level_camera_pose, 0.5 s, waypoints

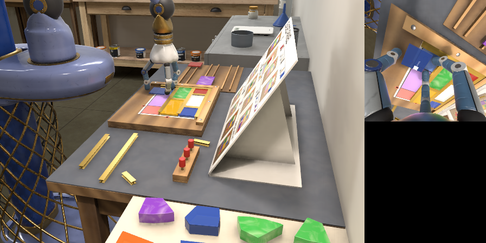R -64 404 1058, 0 100 0, 96 0 -26, 57, tips 0 -61 147, 20 13 147, -20 13 147. Base. Camera 435, -1 45 89, 100 2 0
R484601514500600500596500474057t500500500i500500500m500500500 B500500500

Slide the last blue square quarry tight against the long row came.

R483598514499600501598501480056t500501499m500500499
